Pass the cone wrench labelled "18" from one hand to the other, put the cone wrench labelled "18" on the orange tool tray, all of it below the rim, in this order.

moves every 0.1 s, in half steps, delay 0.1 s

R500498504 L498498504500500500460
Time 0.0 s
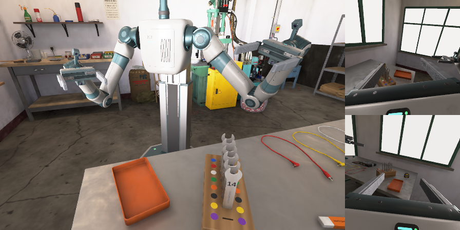C527 R418542410558507419419496442128e382598524 L560518391417507445445473579128e611582478

L494512494498506496460
L487534475497514488460
R498498502 L478560457495524480460
L473580440495532474460
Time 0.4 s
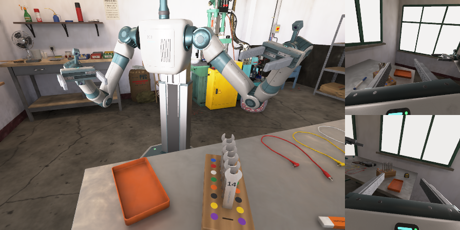C527 R418542410558507419419496442128e382598524 L559521389415509448447475581067e611582477

L470594432494538470461
L470600430494540468500
L470602430494540466500
L472602430494540466500
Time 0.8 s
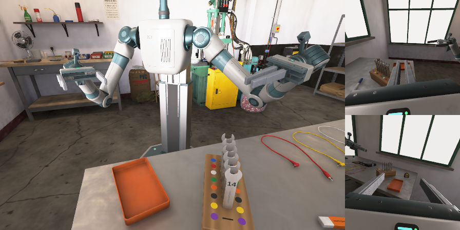C527 R418542409558507419419496442128e381598523 L555536378409521466462485591014e612576468

L474602428494540464500e491438405
L474602428492540464500e477438399
L476602429492540464500e464440392
L476602427492538466500
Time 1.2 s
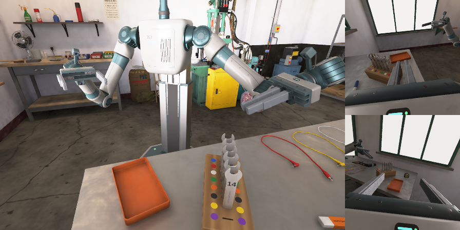C527 R418542410558507419419496442128e381598524 L550552366408537485482494598014e611567454

L478596431494536468500
L479588437494534470500
L484566453495526476500e452450423
R500498504
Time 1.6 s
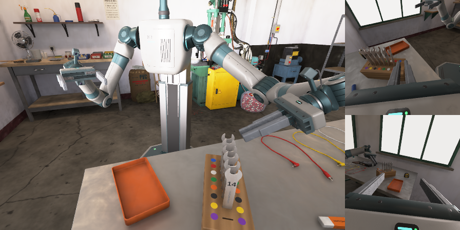C527 R418542409558507419419496442128e381598524 L547567355414551502502499600014e603558437

L497516490
hold
hold
hold
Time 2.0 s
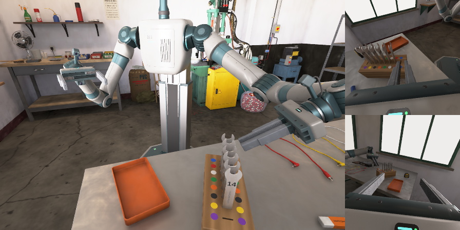C527 R418542410558507419419496442128e381598524 L546571353417555506506500600014e600554432

hold
hold
hold
L498494504
L498492506
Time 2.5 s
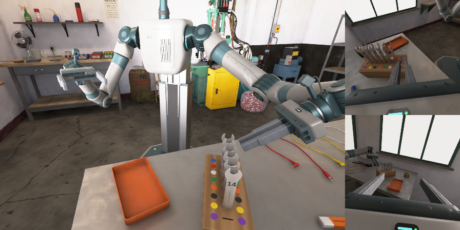C527 R418542410558507419419496442128e381598524 L546571353417555505506500600014e600554432

hold
hold
hold
hold
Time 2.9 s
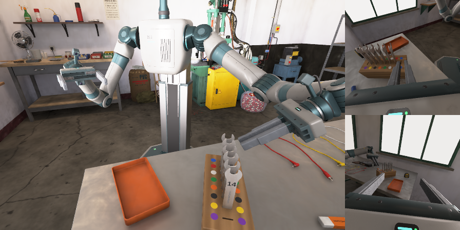C527 R418542410558507419419496442128e381598524 L546570353417555505506500600014e600554432

L493486486498502494500
L488474465499506490500e471452450
L483460445497510484500e452420423
L480452431497514482500
L478446427497514480500
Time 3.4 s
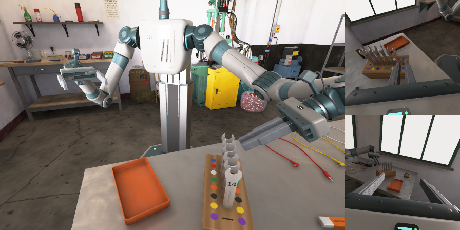C527 R418542410558507419419496442128e381598524 L544568349419559507509500600014e597549427

L474444425497514480500
L472446432497512480500
L465452444497510482500
L468462462497508484500
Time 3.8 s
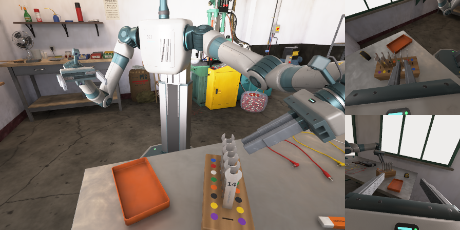C527 R418542409558507419419496442128e382598524 L541560336426566513517500599014e582531412

L477474481
hold
hold
hold
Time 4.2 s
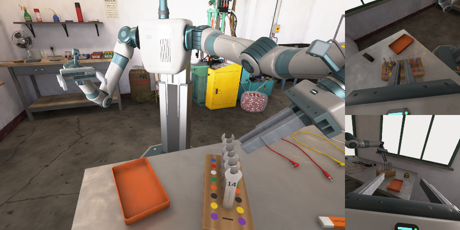C527 R418542410558507419419496442128e382598524 L537556331431571515520500598014e572518406

hold
hold
hold
hold
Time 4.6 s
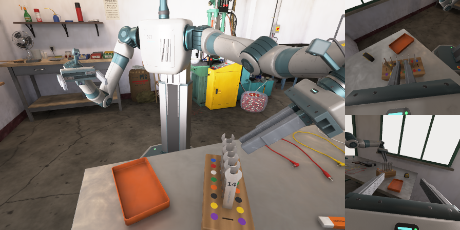C527 R418542410558507419419496442128e382598524 L537556331431571514520500598014e571517406

L498498508
L497498510
hold
hold
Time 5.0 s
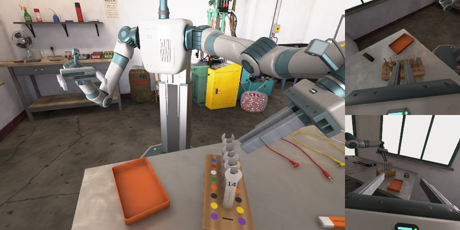C527 R418542410558507419419496442128e382598524 L537556331431571514520500598014e572518406

hold
hold
L488508507
L476520509500500502500
L465532510
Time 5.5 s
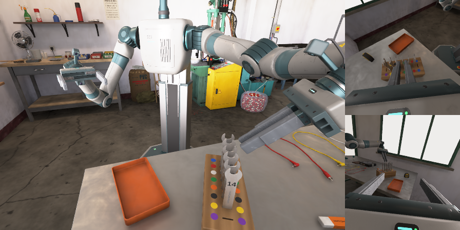C527 R418542410558507419419496442128e382598524 L536556331431571514520500598014e572519406

L461536512
L461536512
L463532512
L471522510
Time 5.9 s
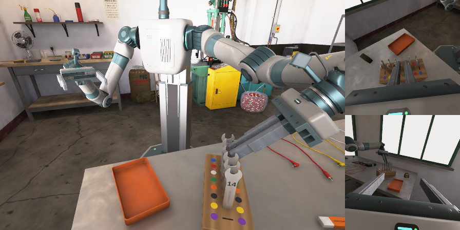C527 R418542409558507419419496442128e382598524 L531562332431571514520500598014e573526407

hold
hold
hold
hold
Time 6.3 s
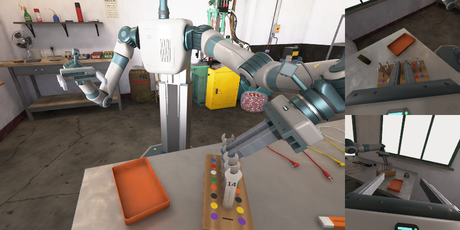C527 R418542410558507419419496442128e382598524 L528565333431571514520500598014e573530408

L500498504498500500486
hold
hold
hold
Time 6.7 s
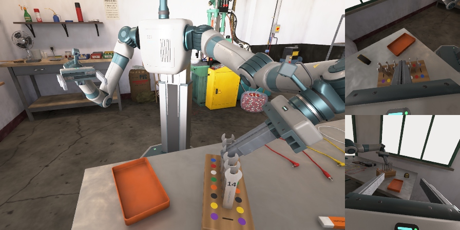C527 R418542410558507419419496442128e382598524 L528565333431571514520500598001e573530408

L498496504500500500500
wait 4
L500496504
L500496502
hold
hold
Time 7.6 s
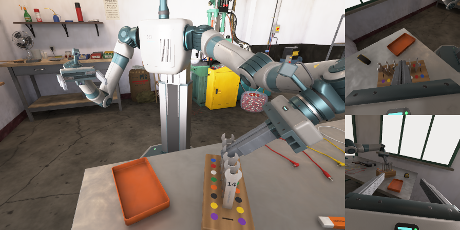C527 R418542410558507419419496442128e382598524 L528565333431571514520500598001e573530408

hold
hold
L498464504
L498432504
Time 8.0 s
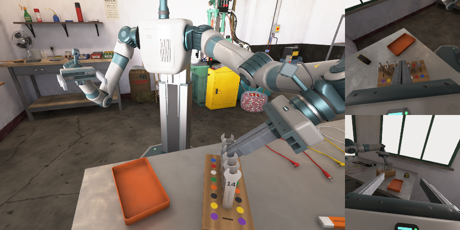C527 R418542410558507419419496442128e382598524 L528565333431570515520500598001e573530408

L498394504
R500498504500500500460 L496376506
R504500500500500500460 L477376509
R508502494502498498460 L453388514500498500500e494448492
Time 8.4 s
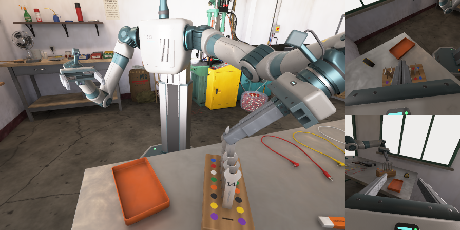C527 R418542410558507419419496442095e382598524 L527550333431571514520500598001e573524407

R517504487504498498462 L421422524508494500500e492478496
R523508479506498498500 L398454533518486503500e490510497
R531510476508496498500 L396486536528480505500
R534512470510496499500 L408502537536474506500
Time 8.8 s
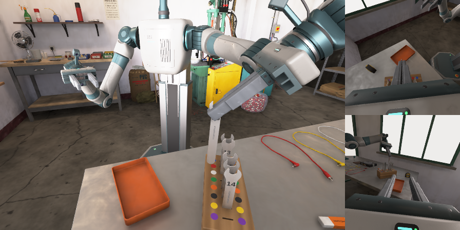C527 R421543407559509419419498441050e383598522 L516538336430570515516495599001e572519406

R538512468512496497500 L424512534540470506500
R540512468512496497500 L436516533542470506500
R540512468512496497500 L442518531542470506500
R540512468510496499500 L446520529542470506500
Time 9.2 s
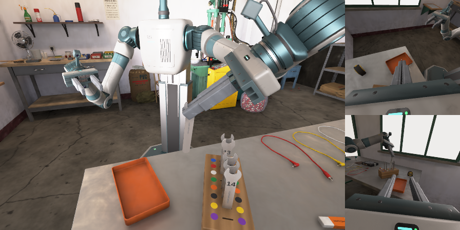C527 R427545402561513422421503439050e385597516 L504540341426565518501475597001e571526407

R540514468510496499500 L448520527542468506500
R540514468510496499500 L450520527542468504500
R540512468512494497500 L452518528542468504500
R542512466512494497500 L452518528542470506500
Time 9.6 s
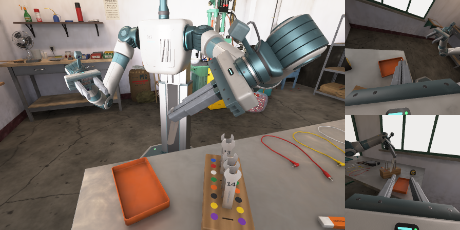C527 R433548396563516424422508438050e388595510 L496544345421559519486454587001e572534409

R540512466512496497500 L453518526542470506500
R540512466510496499500e528488457 L451518525544470506500
R540512468510496499500 L453520526544468504500
R540512468510496499500 L453518526544468506500
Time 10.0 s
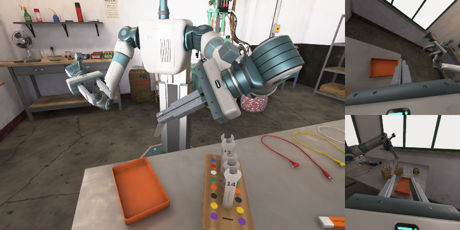C527 R440550390565520427424513436050e391593504 L489547348417552518474435571001e573541411

R540512468512496497500 L453518526542468506500
R540512468512496497500 L451518523542470506500
R540512468512496497500 L451520525542470504500e495546520
R540512468510496499500 L449520525542470504500
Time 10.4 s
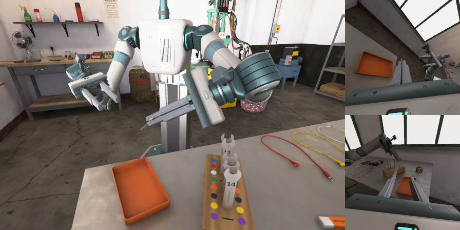C527 R446552385567523430426518435050e395591498 L481551351413546515466420549001e574548414

R538512470510496499500 L449522525542468504500
R533510474508496498500 L451522523542468506500
R525508479508496498500 L455520524538472506500
R521506485506498498500 L459516520534476504500
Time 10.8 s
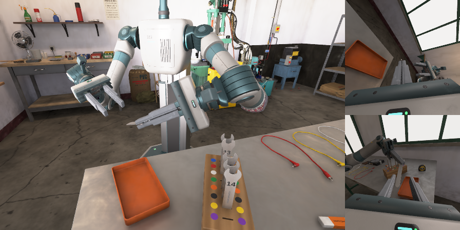C527 R452554379569526433428523435050e398589492 L474555355410542509461411523001e574555418

L471508516524484503500
hold
hold
R500498502 L498498504
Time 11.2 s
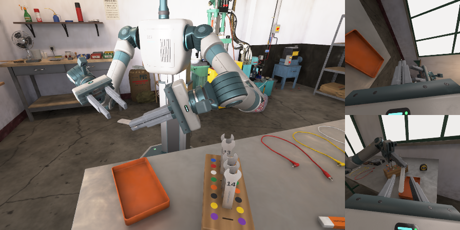C527 R454555378570528434428525435050e400587490 L469556357408539507461408508001e575558420

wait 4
R498496506 L500498502
hold
R498496506
R498496504
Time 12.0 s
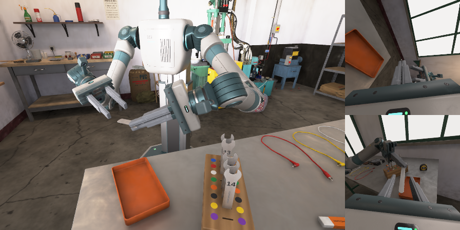C527 R454555378570528434428525435050e400587490 L469557357408539507461408508001e575559420

hold
hold
R511502491
R523508479
R536514468
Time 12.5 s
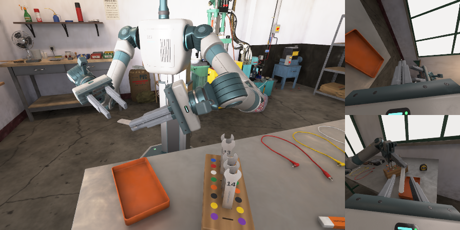C527 R454555378570528434428525435050e400587490 L469557356408539507461408508001e574559420

R540516462e538490472
R542516460e540490472
R538514464500500500500e537488474
R527508473
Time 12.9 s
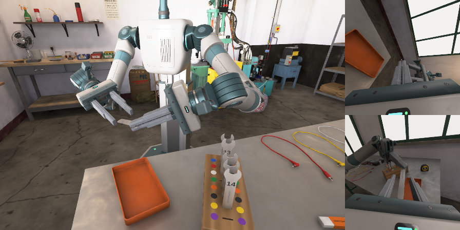C527 R461558371570528434429525434050e405586487 L469557356408539507461408508001e574559420

hold
R506500496 L498498504
hold
hold
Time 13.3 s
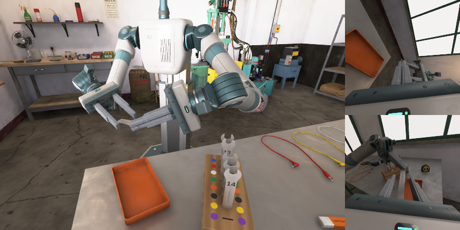C527 R463559368570528434429525435050e408585485 L469557356408539507461408508001e574559420

R500498504500500500460
R498498504500500500460
R498498504500500500462
hold
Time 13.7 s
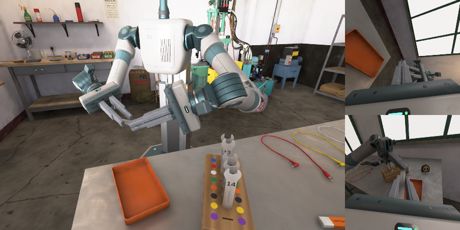C527 R464559368570528434428525435019e408585485 L469557357408539507461408508001e574559420

hold
hold
L500496502500500500529
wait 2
L498498504
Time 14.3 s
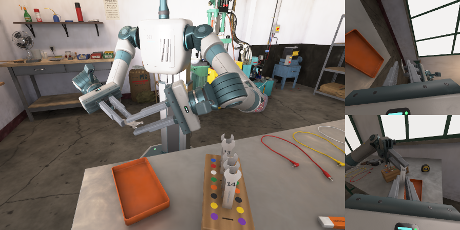C527 R463559368570528434428525435019e408585485 L469557356408539507461408508030e574559420

L510494503498500500534
L530484502
R505508490502500506500 L558472501
R514526469503502516500 L582462498
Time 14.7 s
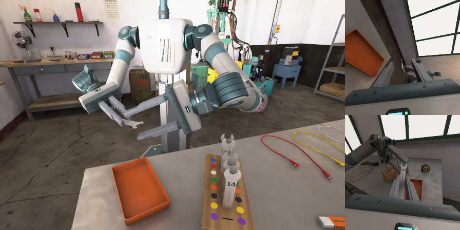C527 R463559368570528434428525435019e408585485 L471556356408539507461408508064e575558420

R525552443509506526500 L600454497
R532574424512508537500 L610452496
R535592414514510545500 L604452496
R535604410513510549500 L592458499
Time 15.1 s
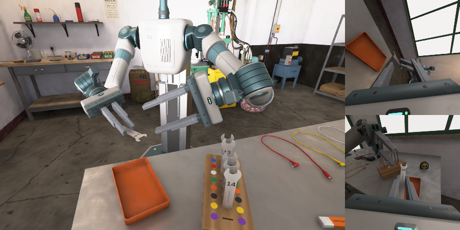C527 R467566361565538434425519437019e410581479 L485550355408539506462408508064e584554422

R528610421514510547500 L568466500500500500500
R519606439512510539500e533444450
R512586463508508528500e522460467 L518488503
R503554480
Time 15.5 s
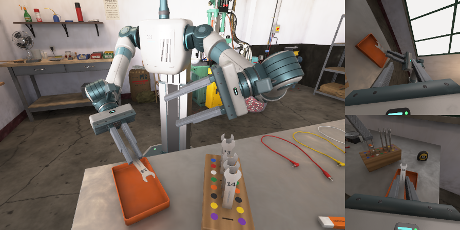C527 R472583347551557435419505441019e416571470 L497545355408539506462408508064e591550423

hold
R498508500
hold
hold
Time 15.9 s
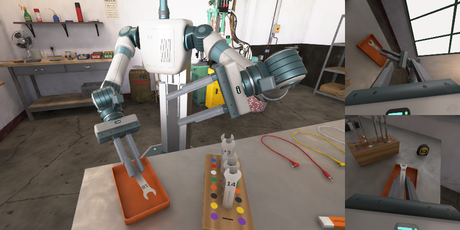C527 R472590345545562435418500443019e417568468 L498544355408539506461408508064e591550424

hold
R498512504
R496528506500502500500
R494540508
R496542506
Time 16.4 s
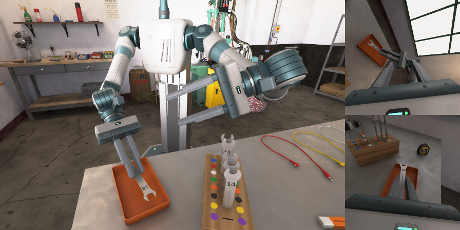C527 R472591345545562435418500443019e417569468 L498544355408539506461408508064e591550424

R498540506
R500536504
R500526504
hold
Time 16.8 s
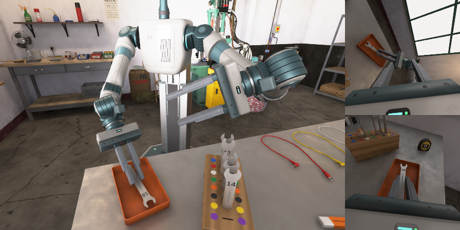C527 R472598345544562435417500444019e417571470 L498544355408539506461408508064e591550424

hold
hold
hold
R498496502498500500513
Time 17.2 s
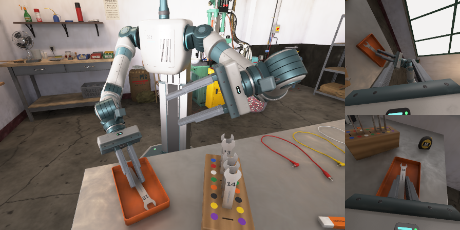C527 R472600345544562435417500444019e418572470 L498544355408539506461408508064e591550423

hold
hold
R500498504
R500494504
R498476508
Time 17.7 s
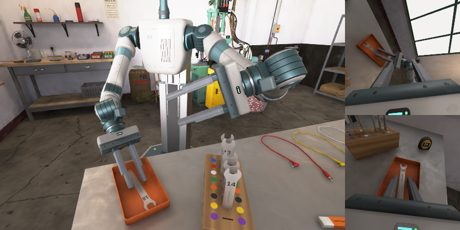C527 R472600345544561435417500444032e418572470 L498544355408539506461408508064e591550424

R493454512
R487428519
R483410527500500500532
R476400537e470490496
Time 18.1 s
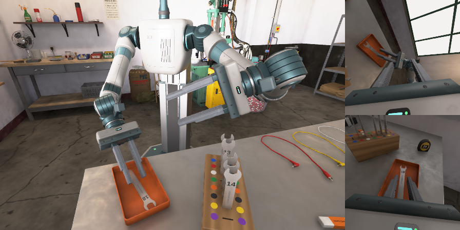C527 R471595346544561435417500444032e416572470 L498544355408539506461408508064e591550424

R472396543e466490498
R472406543e468490498
R472420539e470488498
R481446527
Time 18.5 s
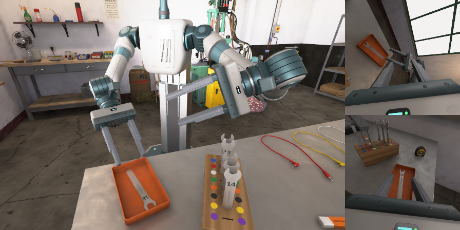C527 R467580352544561434417500444064e410571470 L498544355408539506462408508064e591550423

hold
hold
hold
R500496504
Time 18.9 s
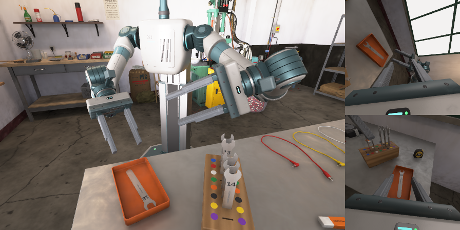C527 R465574355544561435417500444064e408570471 L498544355408539506461408508064e591550424

hold
hold
hold
hold
